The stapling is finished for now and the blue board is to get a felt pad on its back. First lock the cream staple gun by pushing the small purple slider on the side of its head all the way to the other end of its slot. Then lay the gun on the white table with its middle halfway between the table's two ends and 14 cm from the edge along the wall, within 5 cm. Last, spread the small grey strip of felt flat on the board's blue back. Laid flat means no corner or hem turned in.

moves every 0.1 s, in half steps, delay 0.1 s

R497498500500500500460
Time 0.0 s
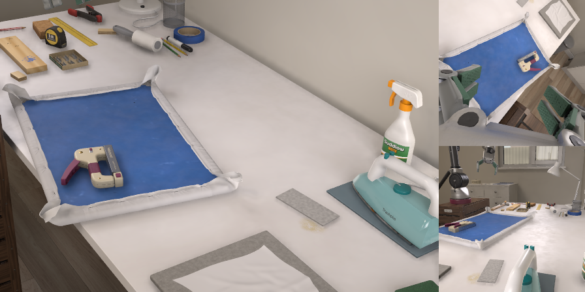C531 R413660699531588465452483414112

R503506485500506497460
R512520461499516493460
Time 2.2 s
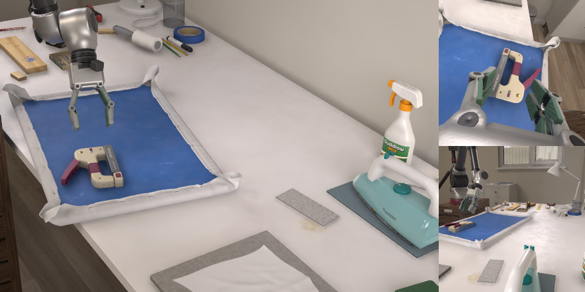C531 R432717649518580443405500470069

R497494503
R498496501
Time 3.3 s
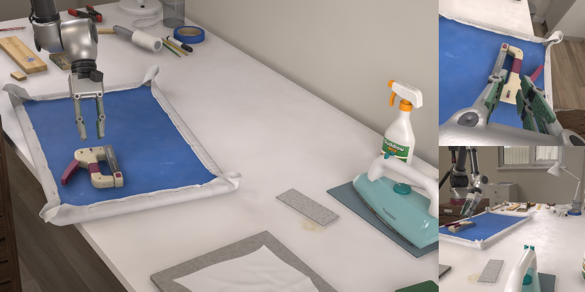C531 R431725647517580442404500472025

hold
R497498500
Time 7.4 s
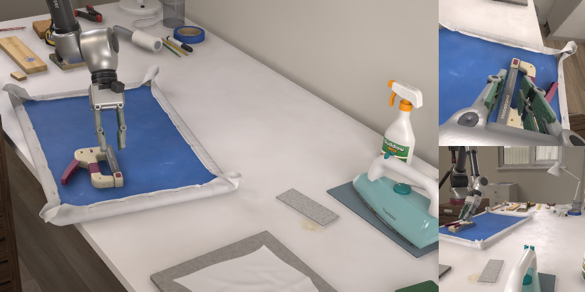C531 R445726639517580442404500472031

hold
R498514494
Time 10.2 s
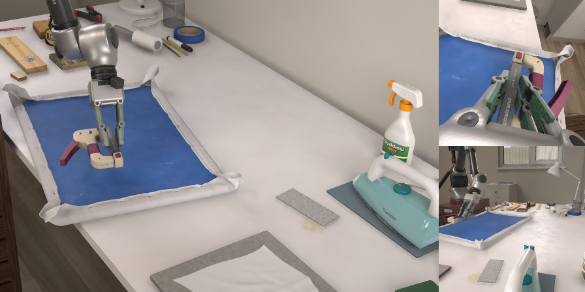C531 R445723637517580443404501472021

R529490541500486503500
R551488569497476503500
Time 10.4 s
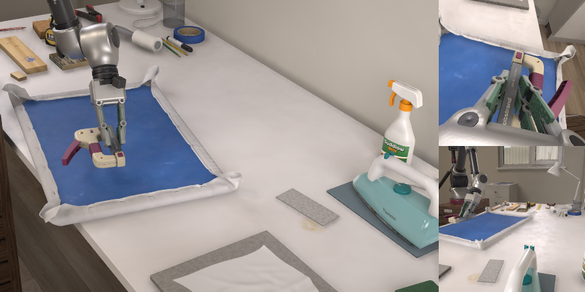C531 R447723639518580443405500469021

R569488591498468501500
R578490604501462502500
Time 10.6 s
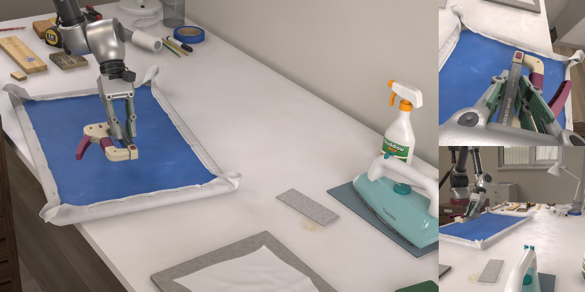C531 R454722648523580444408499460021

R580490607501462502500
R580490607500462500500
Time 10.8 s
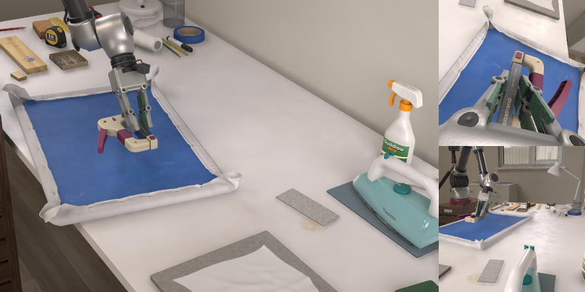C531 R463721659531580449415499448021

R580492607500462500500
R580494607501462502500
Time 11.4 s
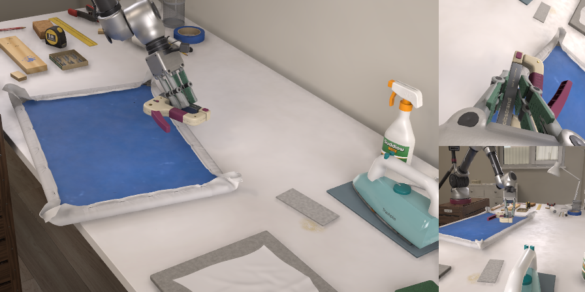C531 R490721693548581465443499418021

R579498609500462500500
R579500609502462499500
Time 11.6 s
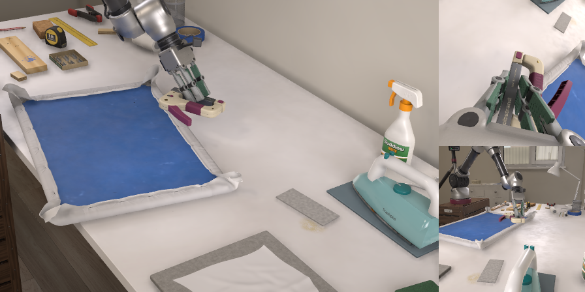C531 R499722705552581472455499411021

R582500609502462499500
R582500606499462498500
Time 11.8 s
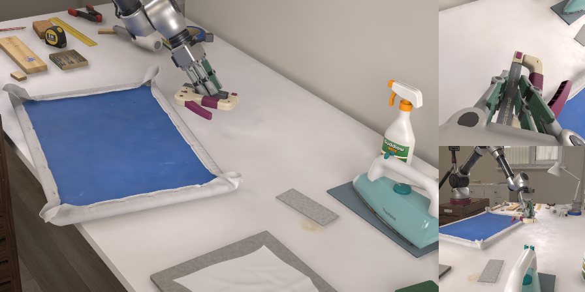C531 R507722716555581481467500405021

R582500609499462498500
R582500609499462498500
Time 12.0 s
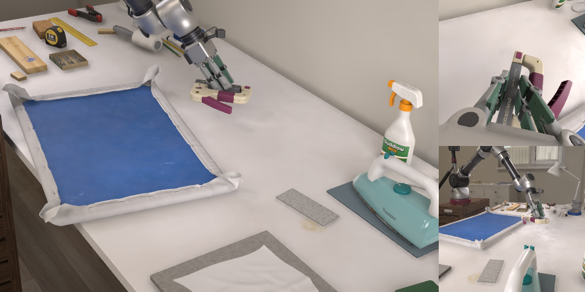C531 R516723727557581488481499402021

R582502609499464498500
R579506606499464498500
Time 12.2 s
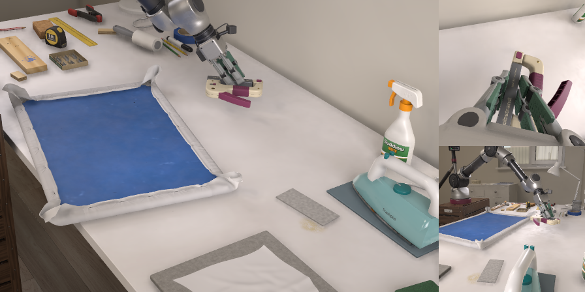C531 R525724739558581497495500400022

R578510601499466498500
R571520589499470498500
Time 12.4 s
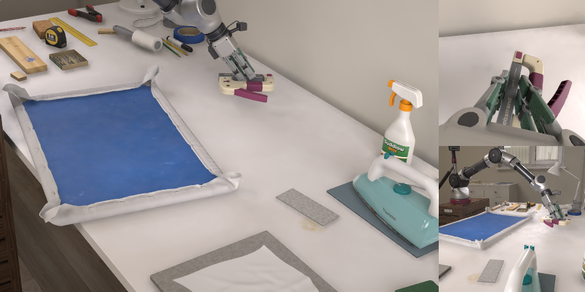C531 R534726750558581505508500400022

R556540568500478497500
R539552541500486497500
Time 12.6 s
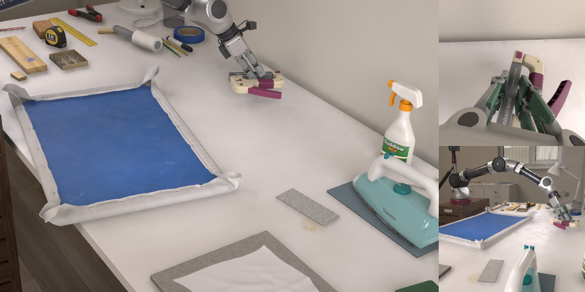C531 R541729759557581510518500402022

R524548517
R511530504
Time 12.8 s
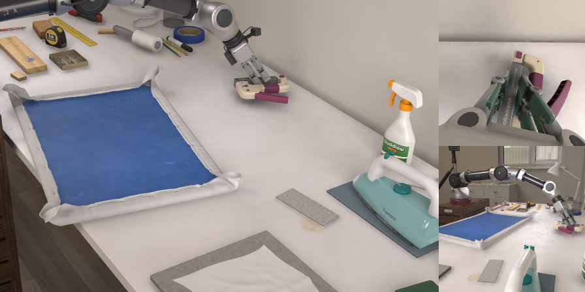C531 R545736763557581513522500402021

R503510497
R499496498
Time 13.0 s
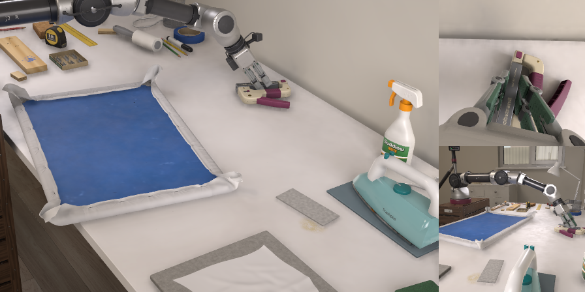C531 R546739763557581513522500402021

hold
hold
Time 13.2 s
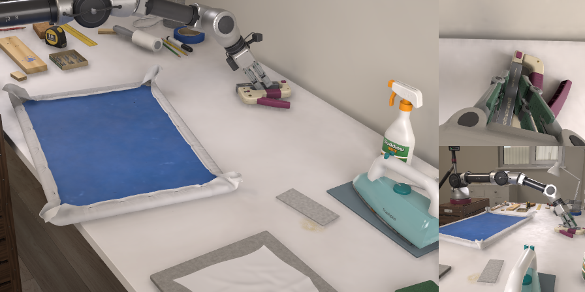C531 R546740763557581513522500402021

R497496500
R497500500
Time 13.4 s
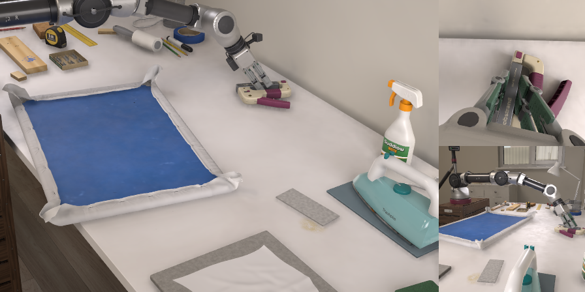C531 R546740763557581513522500402021

R497504500
R497506500
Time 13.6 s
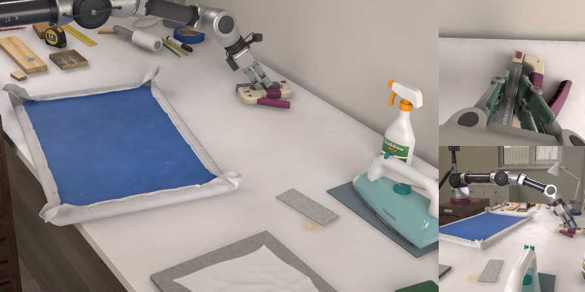C531 R546740763558581512522499402021

R496490498
hold
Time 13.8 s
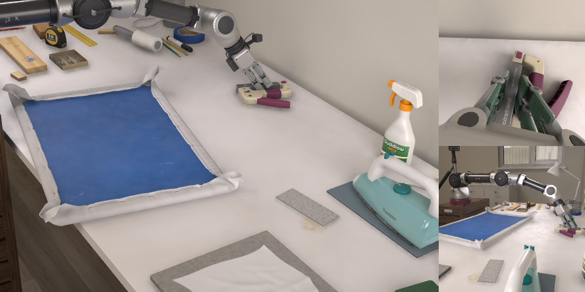C531 R546740763558581512522499402021

hold
hold
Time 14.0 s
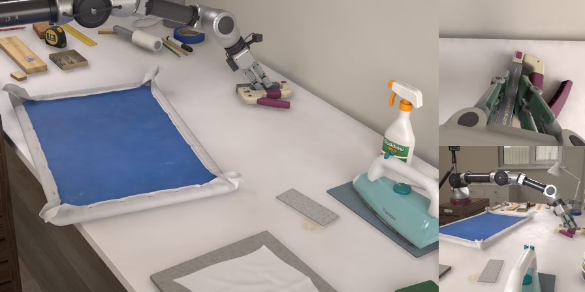C531 R546740763557581513522500402021

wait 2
R497494500
R497496500
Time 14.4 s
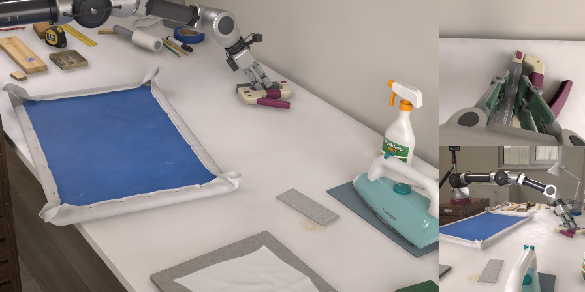C531 R546740763557581513522500402021

hold
hold
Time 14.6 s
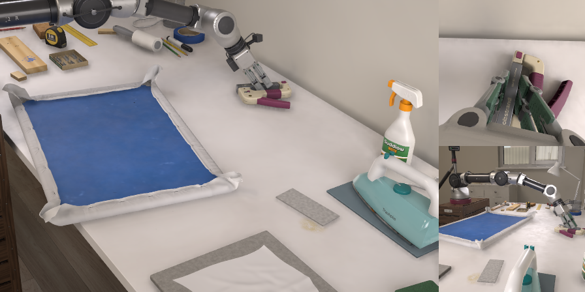C531 R546740763558581513522500402021

R497498500502498499510
R497498500502498499509
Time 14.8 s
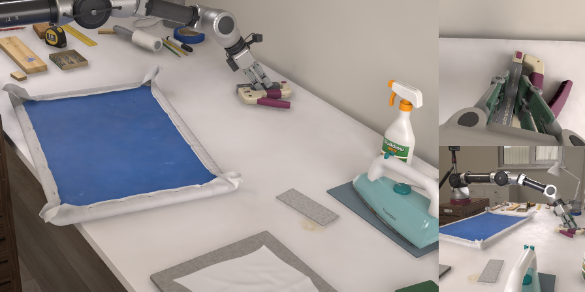C531 R546740763558581513522500402021

hold
hold
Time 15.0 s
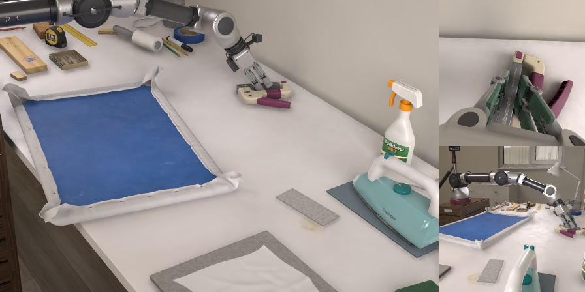C531 R546740763558580513522500403021

hold
hold
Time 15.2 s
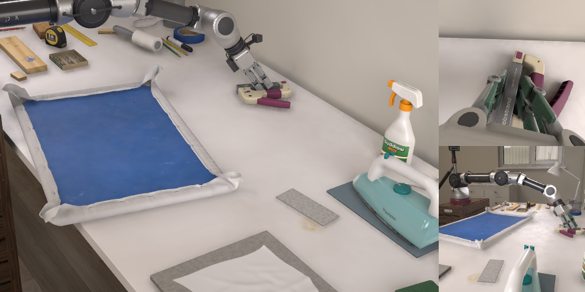C531 R546740763558580513523500403031

R494480499
R492450499
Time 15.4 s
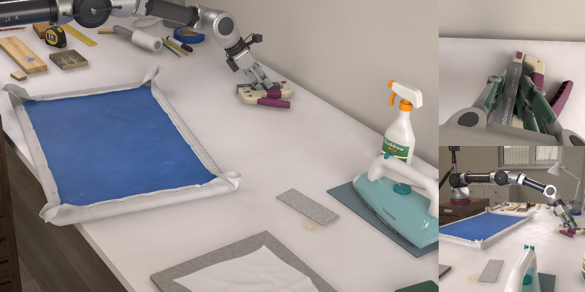C531 R546740763558580513523500403031

R490422482500504497500
R491414451500508497500
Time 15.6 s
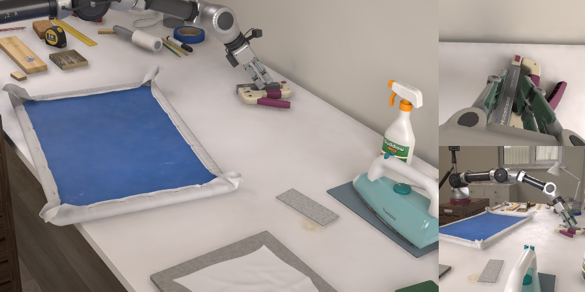C531 R545734762558580513522500403031

R495426416502514496500
R504452388501518494500
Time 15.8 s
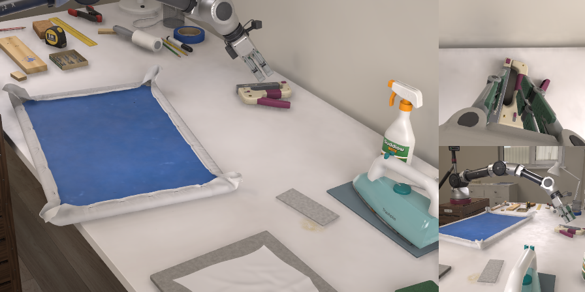C531 R545725756560579512519500402031

R508474374501520494500
R507482370501520492500
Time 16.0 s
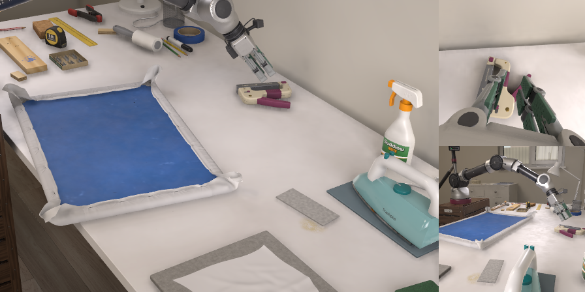C531 R546722743562578507512500401031

R507482370501522492500
R508484372499522493500
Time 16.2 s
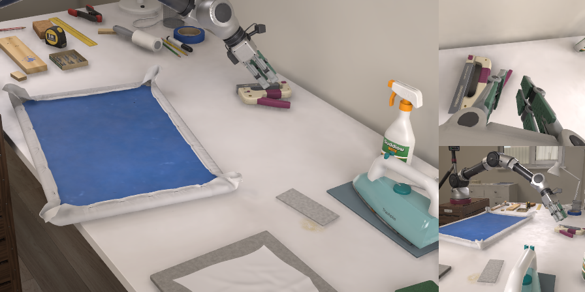C531 R546720729565576503504501400031

R510486370499520493500
R510488370498520491500
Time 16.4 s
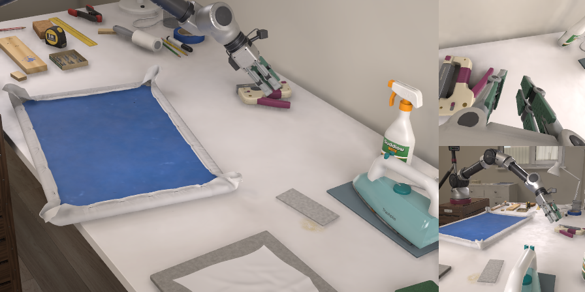C531 R548719715567574498496500400031

R510488370498522491500
R508492372499522493500
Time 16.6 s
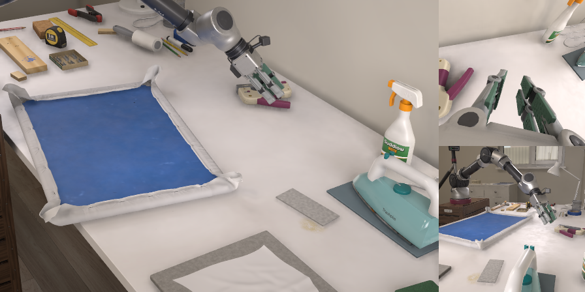C531 R549718701569572492489500401031

R510494370499520493500
R510494370498520491500
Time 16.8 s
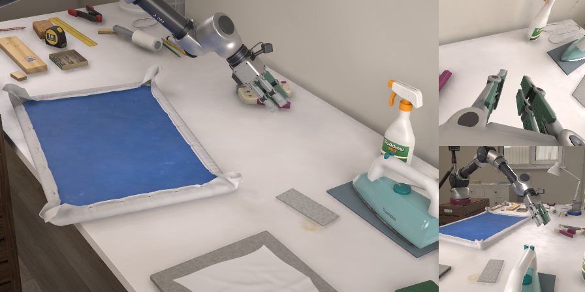C531 R550718687569571487481500402031

R510496370498520491500
R510498370498520491500
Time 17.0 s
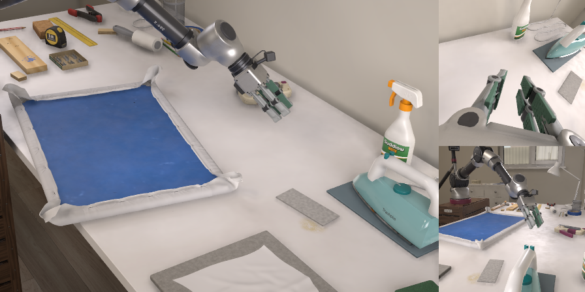C531 R551718673570569481474500404031

R510498370498522491500
R510500370498522491500
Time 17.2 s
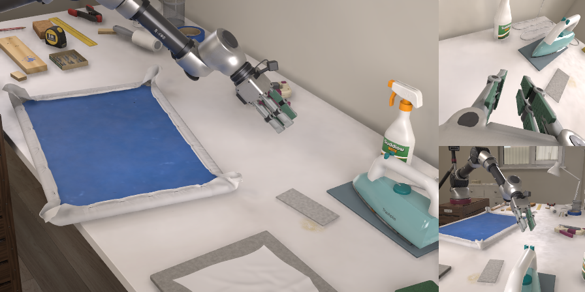C531 R552718659570567475467500406031

R510502370495520491500
R510504370495520491500
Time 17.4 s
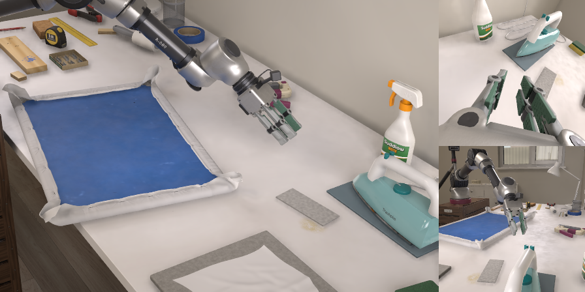C531 R553719645570565469459501409031

R511516377496520493500
R515538389496518493500
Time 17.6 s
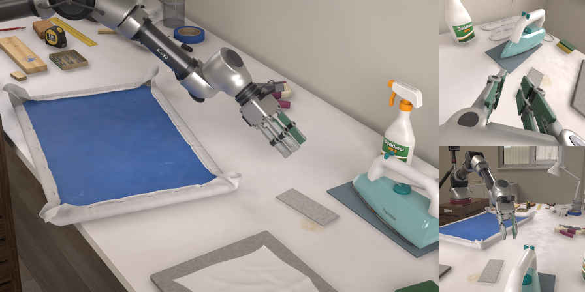C531 R554720631569562463453501412031

R516556419496512495500
R515566459
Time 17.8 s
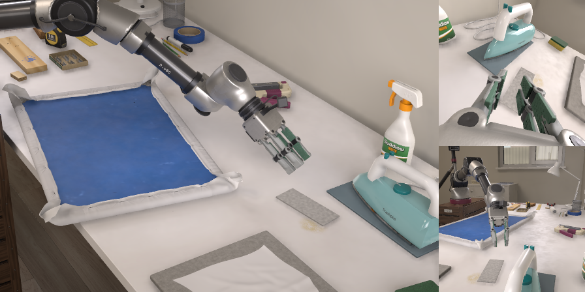C531 R556726620568561459447501415031

R512552490
R504526499
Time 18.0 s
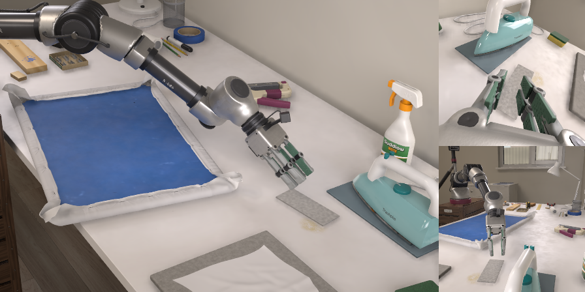C531 R557733617568560458447501415031

hold
hold
